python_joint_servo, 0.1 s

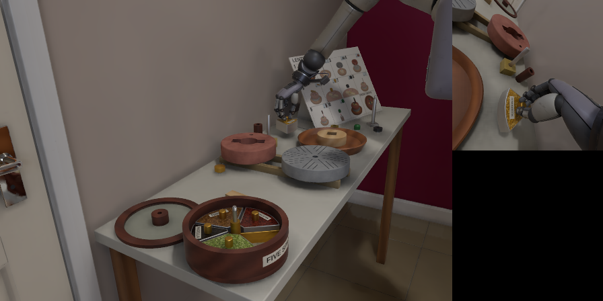R joints 118 30 5 83 -139 28 70, 550 -227 69, 0 0 -100, 67 74 0, 7, tips 13 30 105, 20 49 105, 5 50 106, -8 34 52. Torso joints 730. Base. Camera 33 863 418, 54 -76 -36, -83 -56 -5
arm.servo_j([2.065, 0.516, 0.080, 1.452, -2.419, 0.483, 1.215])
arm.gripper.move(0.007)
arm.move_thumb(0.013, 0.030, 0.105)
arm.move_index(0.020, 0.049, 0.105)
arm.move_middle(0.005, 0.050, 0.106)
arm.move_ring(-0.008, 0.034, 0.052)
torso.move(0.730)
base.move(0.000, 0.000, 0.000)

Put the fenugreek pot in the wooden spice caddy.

arm.servo_j([2.290, 0.448, -0.021, 1.601, -2.416, 0.520, 1.283])
arm.gripper.move(0.000)
arm.move_thumb(0.013, 0.037, 0.103)
arm.move_index(0.019, 0.046, 0.104)
arm.move_middle(0.005, 0.047, 0.104)
arm.move_ring(-0.008, 0.034, 0.051)
